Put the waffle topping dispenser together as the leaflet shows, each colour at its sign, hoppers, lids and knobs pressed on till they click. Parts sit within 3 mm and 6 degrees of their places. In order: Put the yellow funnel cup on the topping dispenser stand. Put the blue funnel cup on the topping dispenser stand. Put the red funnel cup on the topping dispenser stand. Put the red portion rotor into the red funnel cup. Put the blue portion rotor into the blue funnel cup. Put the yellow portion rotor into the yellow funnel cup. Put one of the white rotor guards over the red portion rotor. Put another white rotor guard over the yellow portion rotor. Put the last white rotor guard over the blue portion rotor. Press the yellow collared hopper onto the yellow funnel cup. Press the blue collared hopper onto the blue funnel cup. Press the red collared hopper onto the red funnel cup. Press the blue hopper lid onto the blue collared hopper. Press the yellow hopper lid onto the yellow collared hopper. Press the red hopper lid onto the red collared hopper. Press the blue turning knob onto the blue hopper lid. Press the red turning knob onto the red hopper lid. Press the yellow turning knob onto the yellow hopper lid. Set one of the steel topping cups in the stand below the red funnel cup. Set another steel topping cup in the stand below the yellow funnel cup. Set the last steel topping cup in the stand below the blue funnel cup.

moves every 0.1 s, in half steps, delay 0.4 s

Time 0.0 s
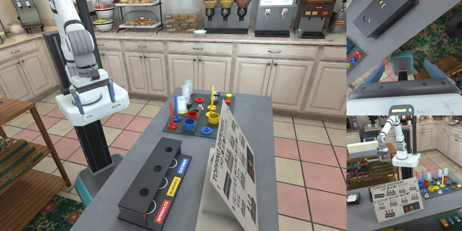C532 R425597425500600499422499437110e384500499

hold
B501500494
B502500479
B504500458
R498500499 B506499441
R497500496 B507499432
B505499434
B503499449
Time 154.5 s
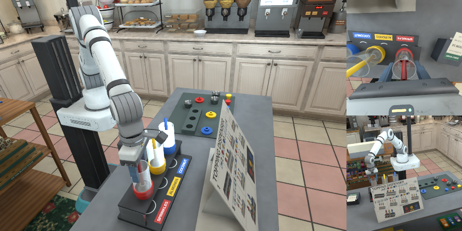C532 R467624369500600500479500402057e427527443

R500512500
R500518500
R500526500
R498532499
R498536499
R500538500
hold
R498534499
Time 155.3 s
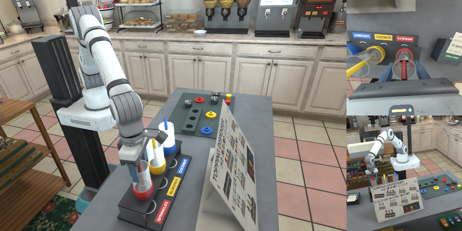C532 R467624369500600500479499402057e428527443

R498526499
R498518499
R498510499
R498502499
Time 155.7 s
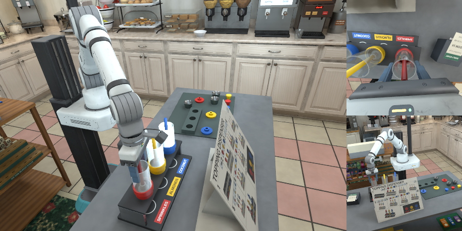C532 R467625369500600499480499402057e428528443

hold
hold
hold
R498502499500500500517
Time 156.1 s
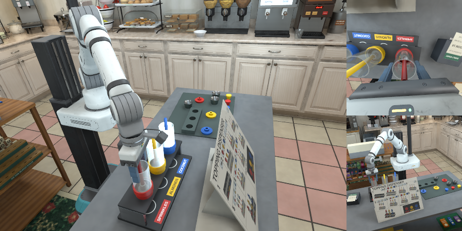C532 R467625369500600500480500402057e427527443

hold
hold
R500500500
hold
hold
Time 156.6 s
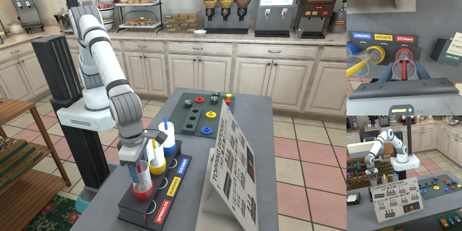C532 R467625369501600500480500402057e427527443

R500488500
R500464500
R500436500
R500412500
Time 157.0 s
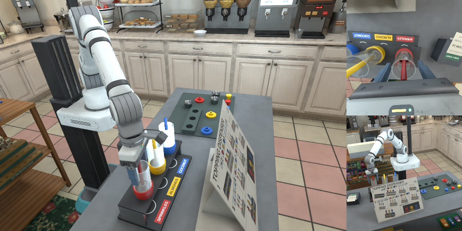C532 R467625369500600500480500402074e427527443

R505404507
R516406525
R531436548
R545480572
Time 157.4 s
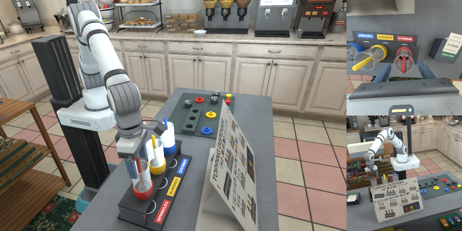C532 R467615369500600500479500402074e426525445

R554514586502502501500
R556526589
R555528588
R555530588
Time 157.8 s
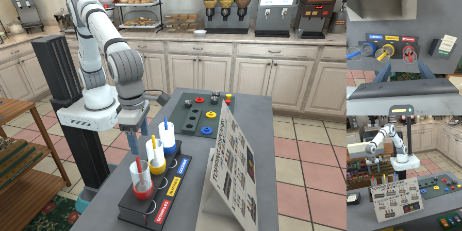C532 R471599376500600499479500402074e425519452

R555530588
R555530588
R555530588
R555528588
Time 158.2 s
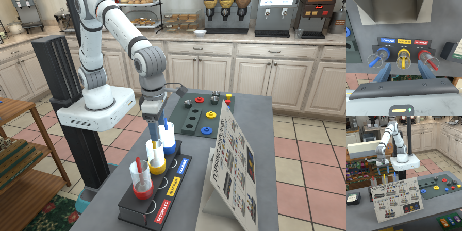C532 R483604395500600500479500402074e428515462

R555528588
R556528587
R556530587
R555530588500502500500
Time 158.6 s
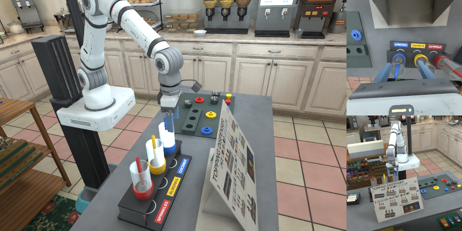C532 R494610411500600500479500402074e433513469

R555530588
R555530588
R556530587
R556528587
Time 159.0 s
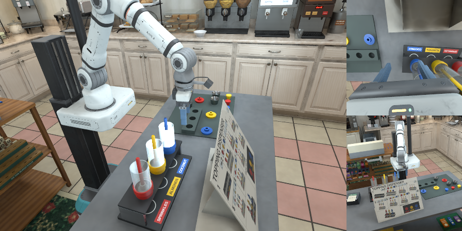C532 R507617433500600500478500402074e439513476

R554534586
R552542585
R548556576
R539570562
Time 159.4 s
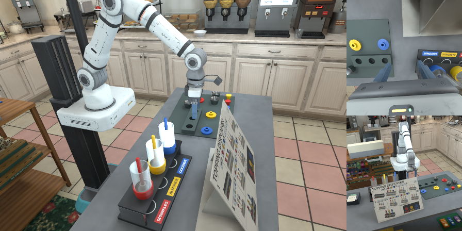C532 R519624451500600499478499403074e446515482

R528584545
R517594527
R508586515
R502568505
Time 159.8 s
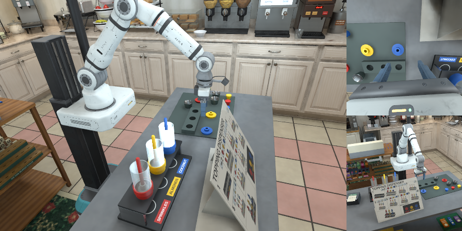C532 R530634469500600500478500403074e456521488

R500540500
R498516499
hold
hold
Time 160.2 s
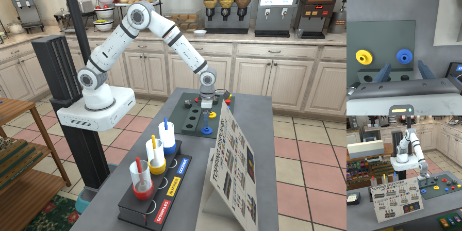C532 R534653474500600500478500402074e467530489

hold
hold
R501516498500500500468
R501534498
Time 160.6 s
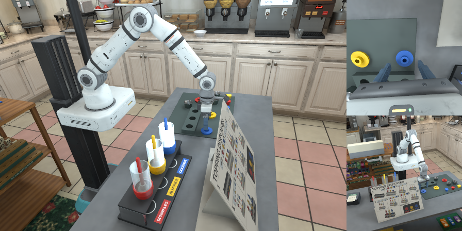C532 R533657474500600500478500402074e469533489

R501540498
R501534498
R500520500
hold
hold
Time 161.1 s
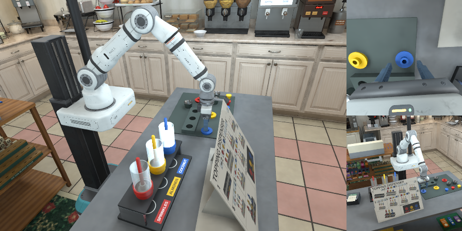C532 R534660474500600500478500402064e470535488

hold
hold
R500500500500500500469
hold
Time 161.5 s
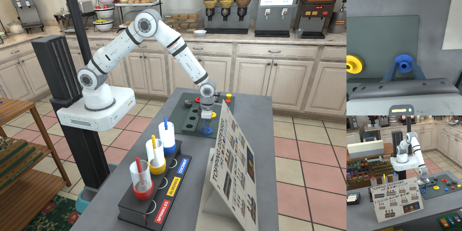C532 R534665474500600500478500402042e473538488

hold
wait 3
R498494499
R498474499
R496452495
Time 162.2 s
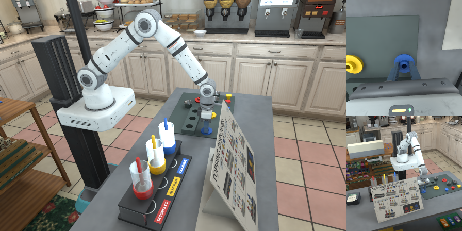C532 R534665474500600500478500402026e473538488

R485432478
R472420460
R460418447
R454422441
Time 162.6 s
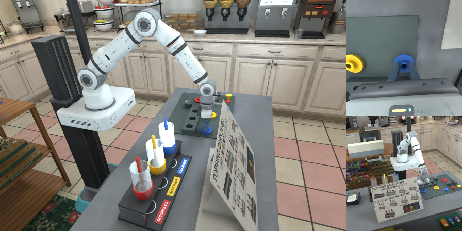C532 R534663474500600500478500402025e472536488

R451424440
R452424438
R452424438
R453424439
